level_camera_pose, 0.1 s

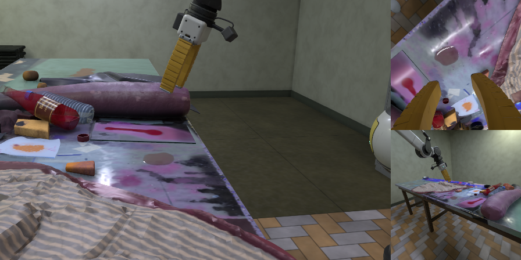R -49 182 928, -36 93 7, -26 -3 -97, 57. Camera 373, 1 29 96, 100 -3 0
R488545482464593507474497403057

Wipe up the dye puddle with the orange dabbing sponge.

R475549478458590506480497402056
